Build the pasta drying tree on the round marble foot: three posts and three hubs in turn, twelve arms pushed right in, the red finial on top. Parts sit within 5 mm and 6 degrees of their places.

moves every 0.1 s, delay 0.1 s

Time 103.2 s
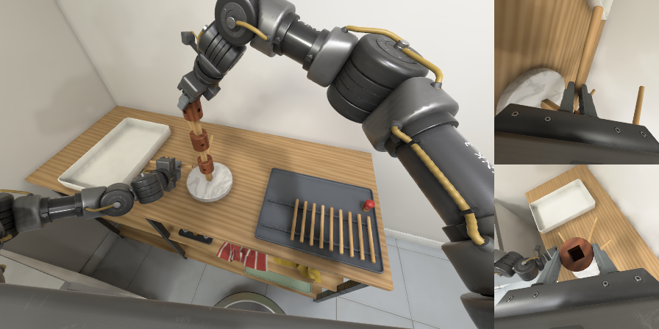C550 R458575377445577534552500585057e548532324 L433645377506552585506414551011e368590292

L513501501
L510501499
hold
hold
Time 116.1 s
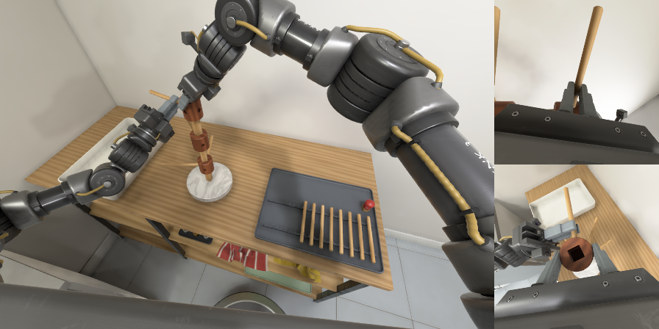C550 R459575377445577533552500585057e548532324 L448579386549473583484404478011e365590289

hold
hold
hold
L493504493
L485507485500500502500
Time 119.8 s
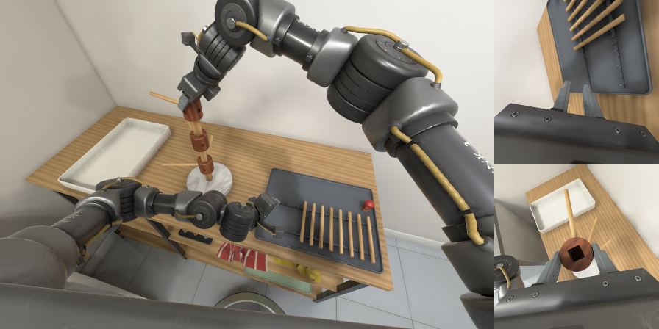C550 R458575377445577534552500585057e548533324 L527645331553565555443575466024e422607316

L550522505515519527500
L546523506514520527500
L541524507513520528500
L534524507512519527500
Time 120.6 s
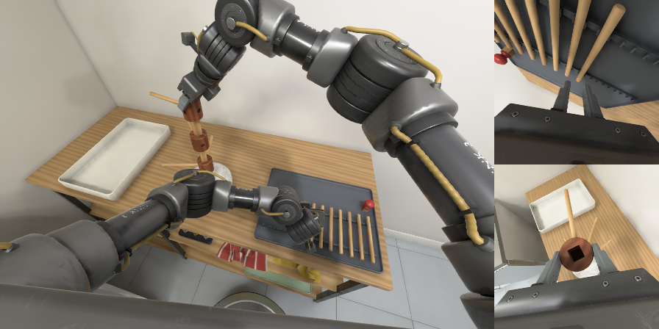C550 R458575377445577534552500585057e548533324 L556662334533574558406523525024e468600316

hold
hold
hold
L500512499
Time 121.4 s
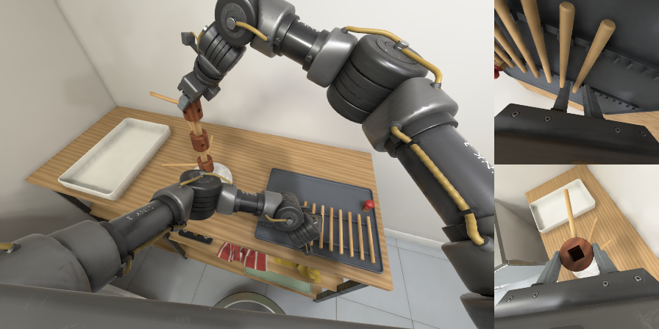C550 R458575377445577534552500585057e548533324 L556670334532575557406520526024e471600315

L500509500
L500504500
hold
hold
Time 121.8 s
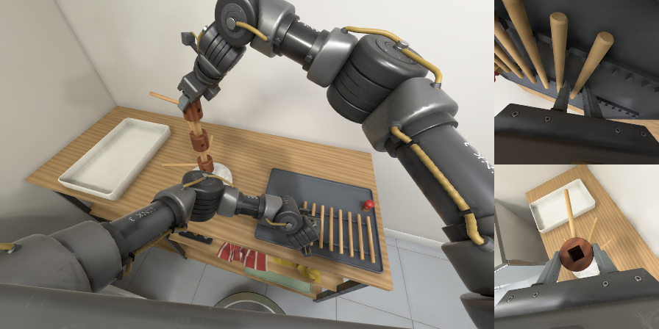C550 R458575377445577534552500585057e548533324 L557674334532575557406520527024e472600314

L500500500500500500476
hold
hold
hold
hold
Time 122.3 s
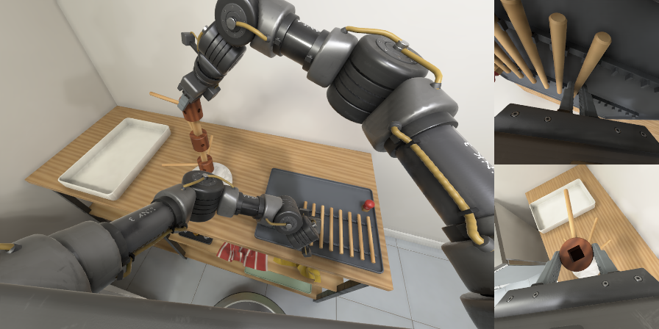C550 R458575377445577534552500585057e548533324 L557674334532575557406520527011e472600314

hold
hold
hold
L500489501
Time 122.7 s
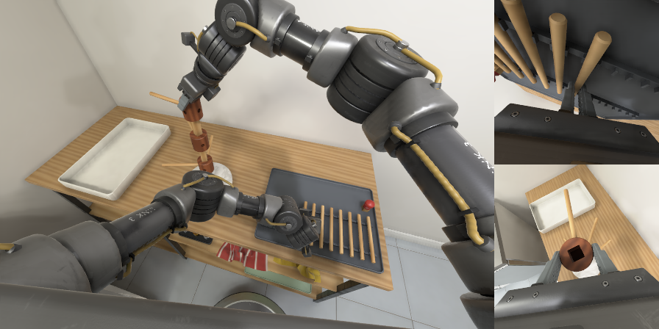C550 R458575377445577534552500585057e548533324 L557673334532575557406520527007e472600314

L497477501500502500500
L482466504498509502500
L464464507495518503500e452481531
L445468511494523504500e432473537
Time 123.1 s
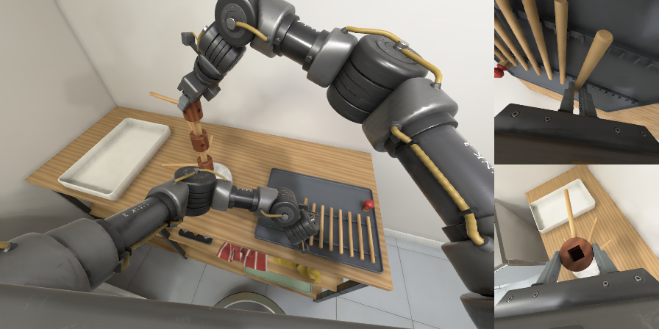C550 R458575377445576534552500585057e548533324 L552665334535577554407519533010e467599317

L434475512494524503500
L429480510494522502500
L427481509495521501500
L427480507495519501500
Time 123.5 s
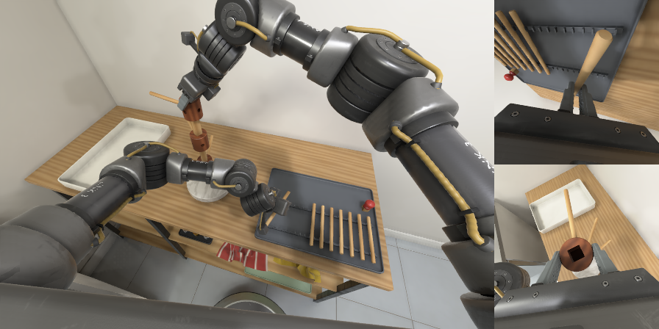C550 R458575377445577534552500585057e548532324 L532655338544581539419519555011e440588329

L427480508496517500500
L427478508496515499500
L427478509497513498500
L428476510498512498500
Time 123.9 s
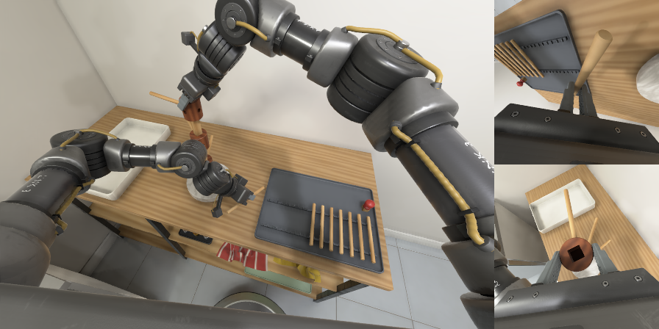C550 R458575377445577534552500585057e548532324 L501646341552582522434522572011e407578328

L429475511498510498500e432469471
L430472513499509497500e439467468
L430471514499507497500
L431470516500506497500
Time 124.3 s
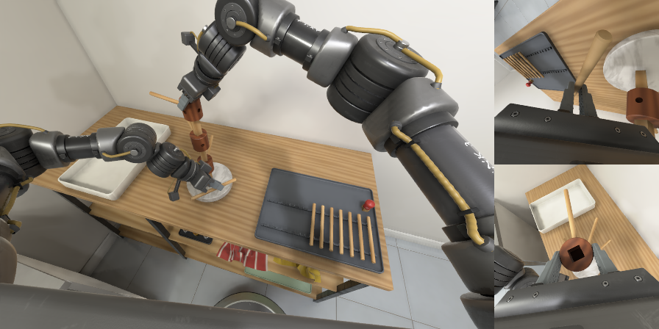C550 R458575377445577534552500585057e548532324 L474636345557581514445525579011e381567317

L432468518500505496500
L434466520501504496500
L437465523502502496500
L446464528503501495500
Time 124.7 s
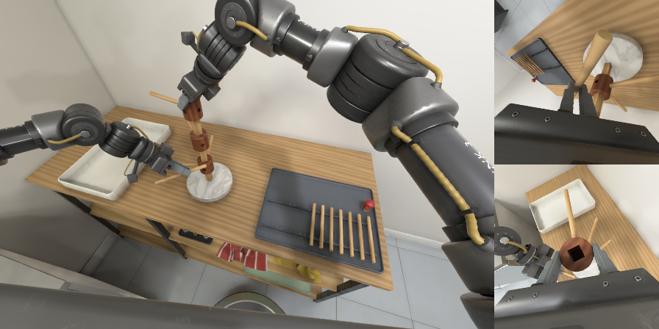C550 R458575377445577534552500585057e548532324 L452626351561578511450527583011e364557303

L457465533503501495500
L480477527
L501490518
L511499509500500500500
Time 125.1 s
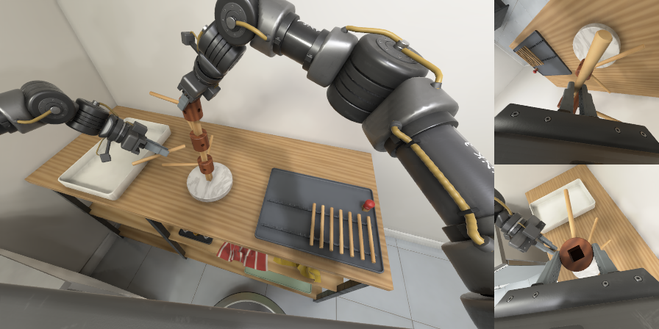C550 R458575377445577534552500585057e548532324 L435613362566574513453527584011e359552298

L509501505
L504501502
hold
hold
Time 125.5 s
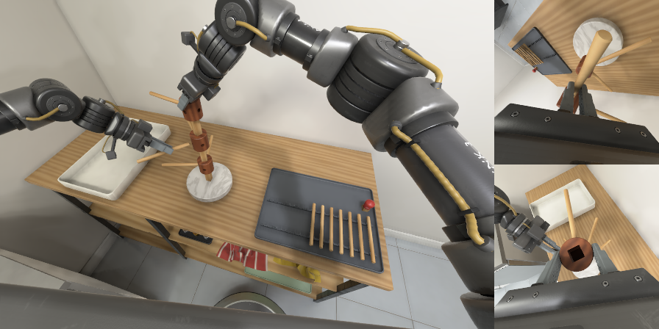C550 R458575377445577534552500585057e548532324 L438613364566574513453527584011e361552300

hold
hold
L502500501500500500504
L504500502
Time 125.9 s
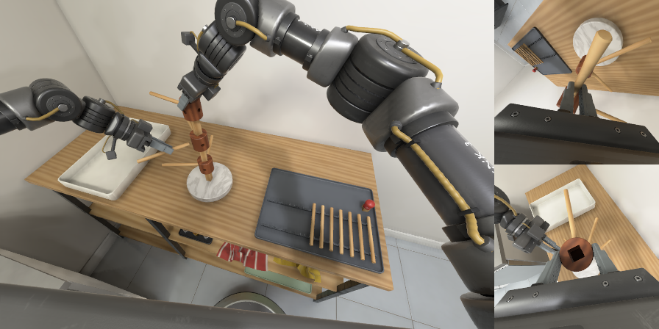C550 R458575377445577534552500585057e548532324 L438613364566574513453527584011e361552301

L506500503
L508500505
L510500506
L511500506
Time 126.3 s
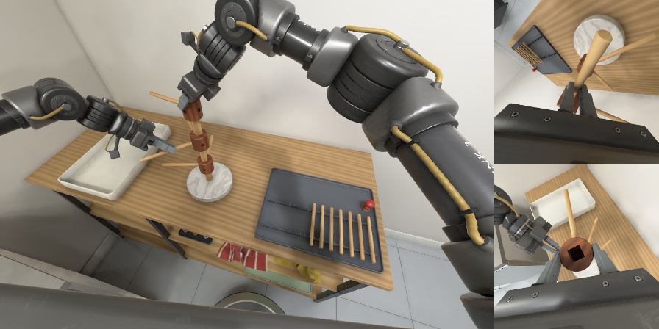C550 R458575377445577534552500585057e548532324 L440613365566574513453527584011e362552302

L510501506
L508501505
L506500504
L504500503
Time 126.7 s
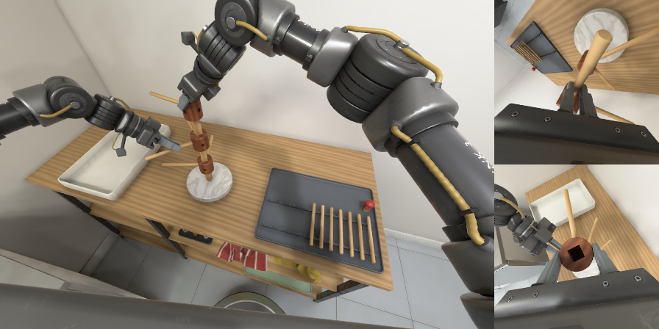C550 R458575377445577534552500585057e548532324 L444613367566574513453527584011e364553305

hold
hold
hold
L500501500501500498500
L500502500501500497513
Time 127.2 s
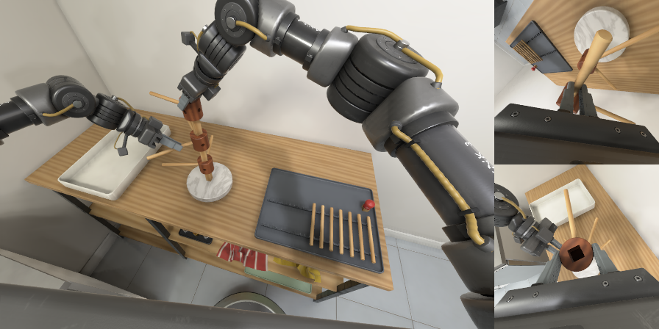C550 R458575377445577534552500585057e548532324 L445613367566574513453527584011e365553306

L500502500501500497500
hold
hold
hold
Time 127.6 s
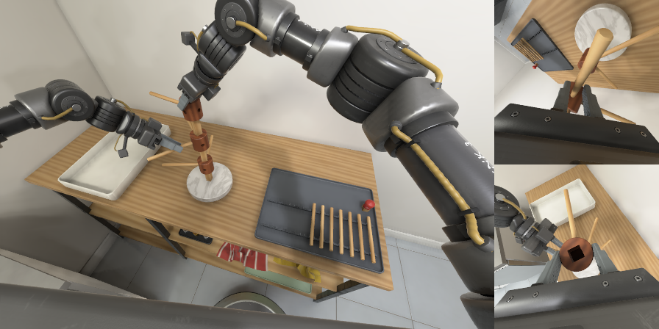C550 R458575377445577534552500585057e548532324 L445613367568572514454527585024e364554304

hold
L493494498
L485487496501500498500
L483476497504501491500e483493480
L487470498508503483540
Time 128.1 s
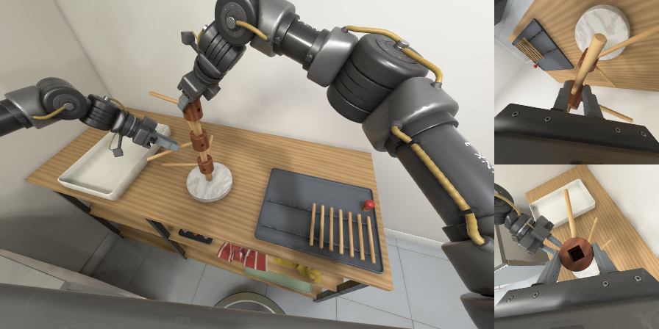C550 R458575377445577534552500585057e548532323 L441610366569571515454527585024e362553302

L497471505512504477540
L506477511514504473540
L510482515516504471540
L509484515517503471532
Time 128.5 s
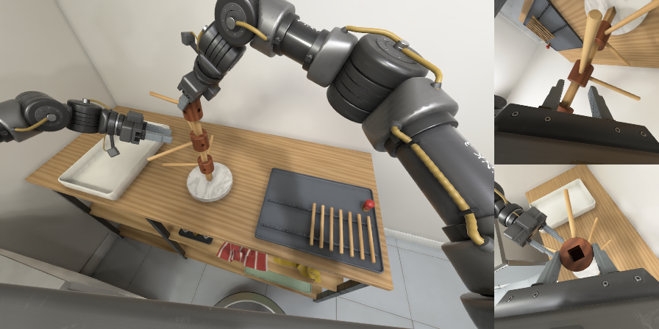C550 R458575377445577534552500585057e548532324 L441600369588544520467525591054e357555295

L506484513518502472500
L506483510518501472500
L509482507519500472500
L513481504519499473500
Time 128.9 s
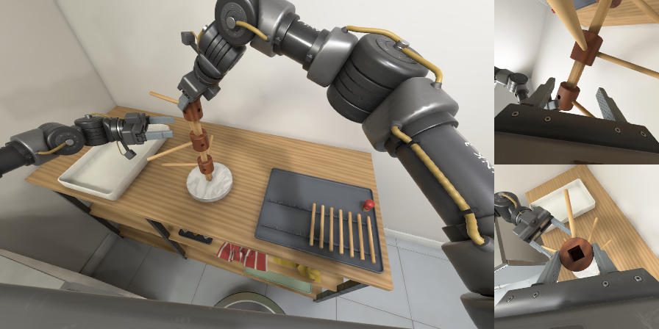C550 R458575377445577534552500585057e548532324 L443593373597505523477514596078e358567293

L518483503516497477500
L520486503512497482500
L516491502507498489500
hold
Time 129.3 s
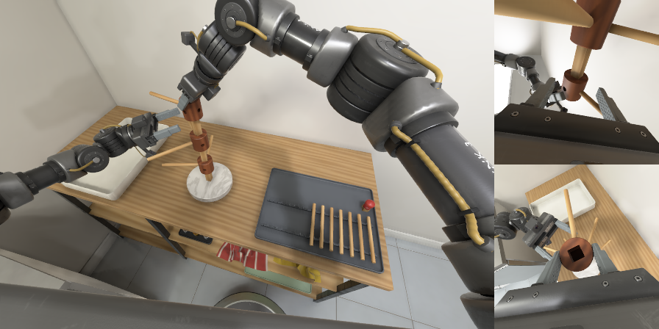C550 R458575377445577534552500585057e548532324 L450587374594475523476501597078e364581294

hold
hold
L512497503
L524494506
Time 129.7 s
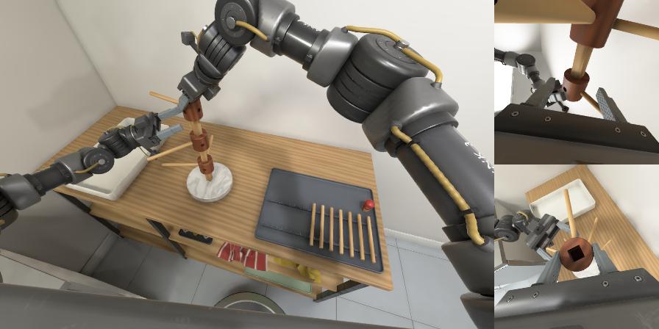C550 R458575377445577534552500585057e548532324 L451587374593472523476500597078e365584294

L531492507
L527494507
L518495505
L510497503
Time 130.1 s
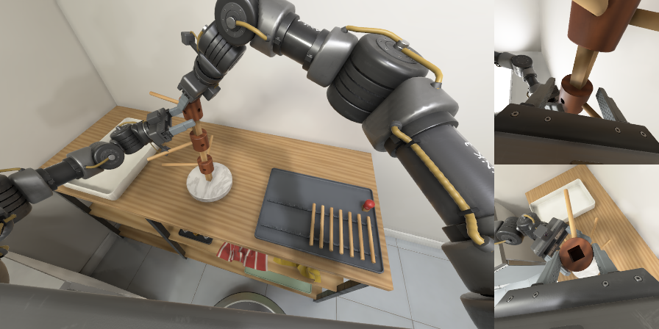C550 R458575377445577534552500585057e548532324 L461584376593472523476500597078e369584298

L503499501
hold
hold
L500500501500500500460
L500500501500500500460
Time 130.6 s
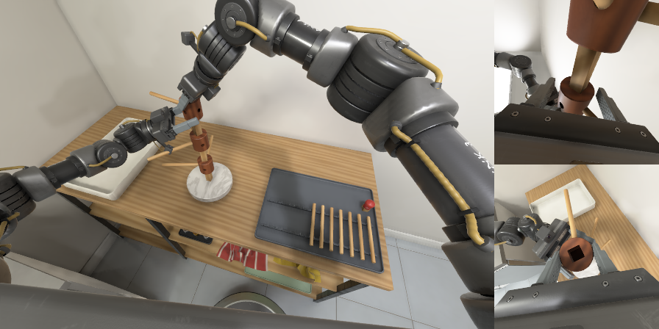C550 R458575377445577534552500585057e548532324 L463583377593472523476500597078e370585300

L500500501500500500460
hold
L500501500500500500460
L500501500500500500490
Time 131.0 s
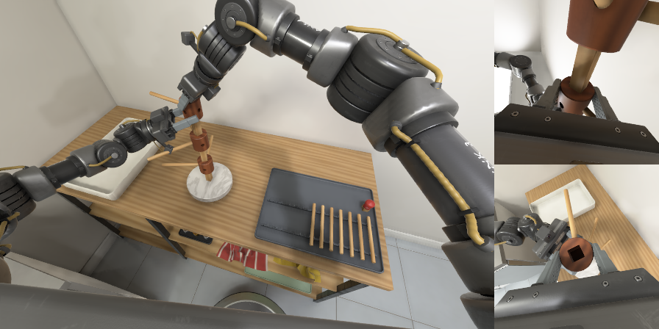C550 R458575377445577534552500585057e548532324 L463583377593472523476500597057e370585300

L500501500500500500490
L500501501500500500490
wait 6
R500501500 L500502501
R501500500499500500519 L500504501
hold
hold
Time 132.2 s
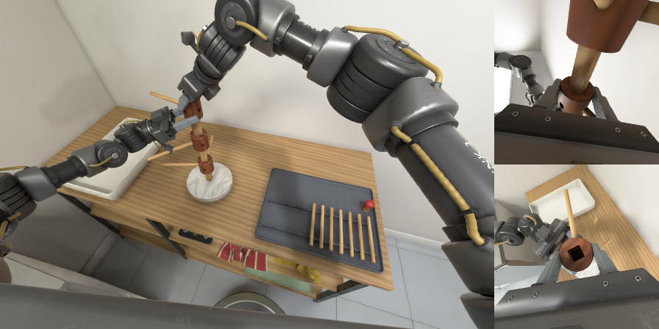C550 R458575377445577534552500585057e548532324 L463583377593472523476500597057e370585300

R500499500
hold
hold
hold
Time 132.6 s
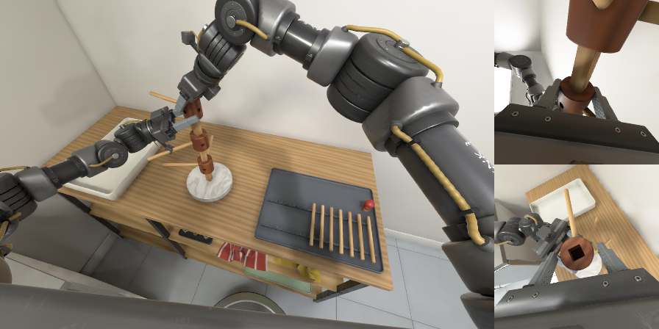C550 R458575377445577533552500585076e548532324 L463583377593472523476500597057e370585300

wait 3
R499501501
hold
R499501501
hold
hold
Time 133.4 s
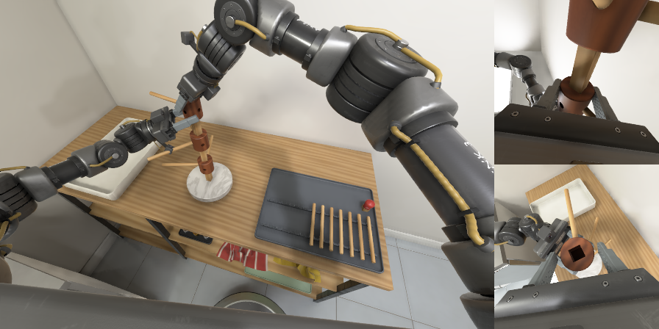C550 R458575377445577533552500585076e548532324 L463583377593472523476500597057e370585300

R504491498 L500505500
R509480495 L500505499499500501500
R521467489496501501500
R532466482490502502460e530471498
R545485477483504503460e545480500
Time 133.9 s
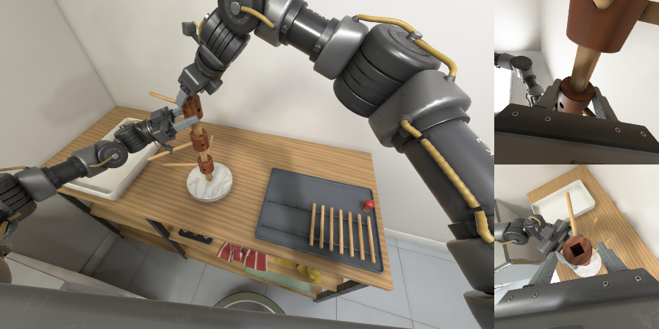C550 R461569374445577532552502585076e551529324 L463583377593472523476500597057e370585300

R554513473478505503460e555499503
R557537472476506502460e559517504
R555546473477506501469e556525502
R552549473478506500500
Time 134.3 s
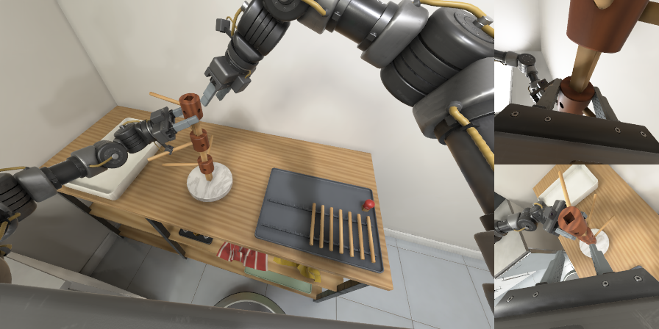C550 R480569365444581517557524578041e570527324 L463583377593472523476500597057e370585300

R550551472478506499500e547530497
R548551472478507498500e542527494
R548552472479507496500
R549554472479508495500e535528491
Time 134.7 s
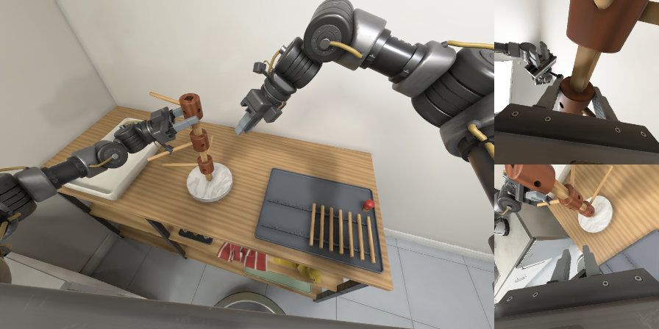C550 R499587355445583499564543564024e589537323 L463583377593472523476500597057e370585300

R548553473479509494500e533523491
R547553474479510493500e529521491
R547553473479510491500
R547552474479510490500e519520492
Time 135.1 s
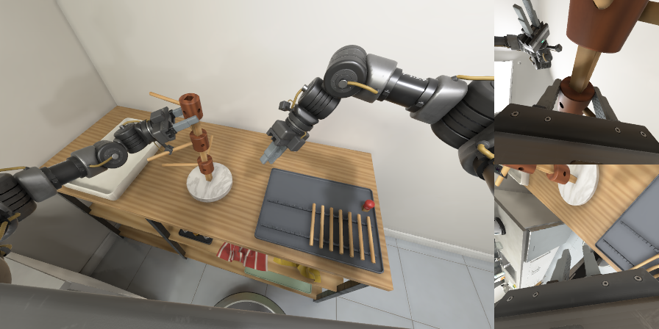C550 R517607344450585483574553543024e601547320 L462583377593472523476500597057e370585300

R547551475479511489500e516516493
R547553476479512487500e511516493
R546553475479513486500e507514496
R546553476480513484500e502516497
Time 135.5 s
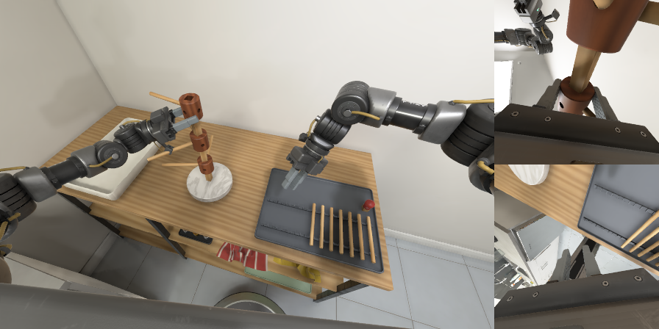C550 R535627334458584466585550516024e608554316 L463583377593472523476500597057e370585300

R546553478480514482500e496515500
R544555479480514480500e486519505
R541555482480515479500e479524505
R530547487484512482500e474527507
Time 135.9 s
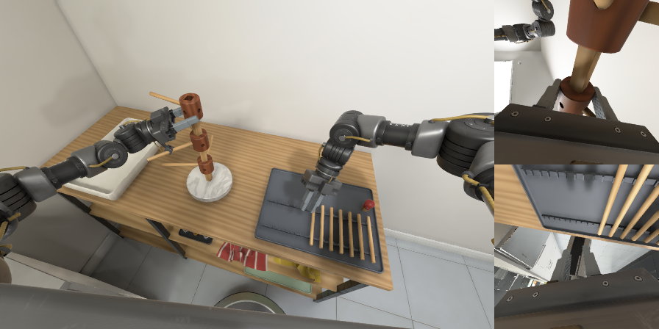C550 R552647325468581450595530488024e607560316 L463583377593472523476500597057e370585300

R519536493488509486500
R508520497494504492500
R502508499
R500501501500500499500
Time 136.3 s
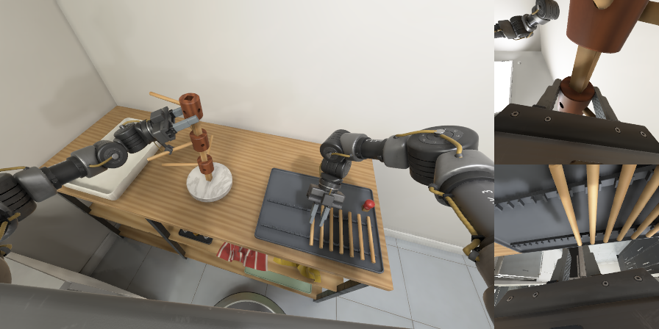C550 R561662321476576440596508473024e598569318 L463583377593472523476500597057e370585300

hold
R500500501
R500505501
R500516501
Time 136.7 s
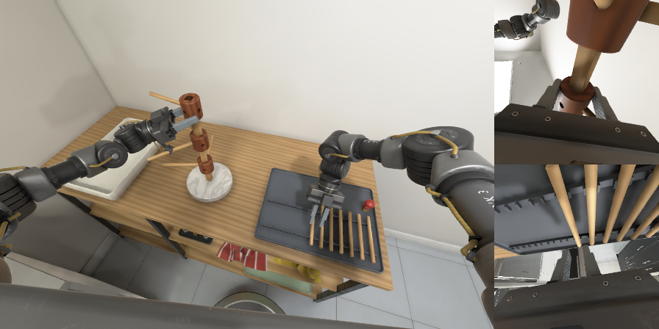C550 R561662321477576440596507472024e597570319 L463583377593472523476500597057e370585300

R501525501
R500527500
R500521501
R500515500
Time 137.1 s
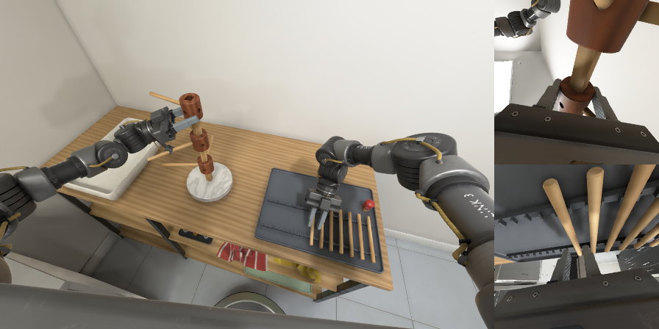C550 R561670321477576440596507472024e593575318 L463583377593472523476500597057e370585300

R500508501
hold
hold
R500501501500500500476
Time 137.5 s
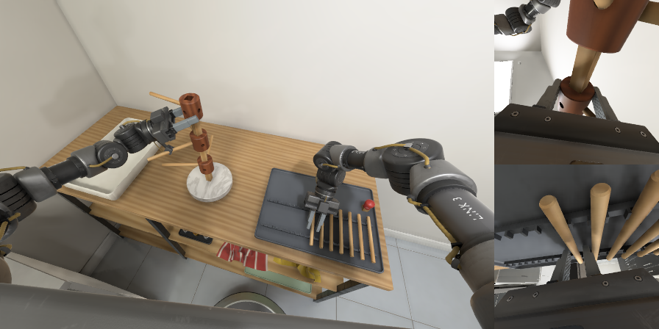C550 R561674321477576440596507473024e591578318 L463583377593472523476500597057e370585300

hold
hold
hold
hold
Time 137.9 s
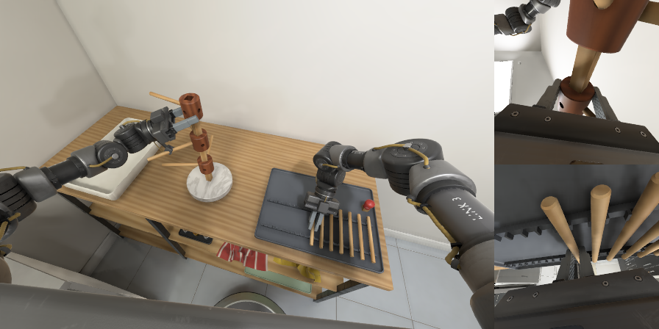C550 R561674321477576440596507472011e591578318 L463583377593472523476500597057e370585300

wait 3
R500489501
R499478502501501500500
R493470508506505504500
R485470516512509508500
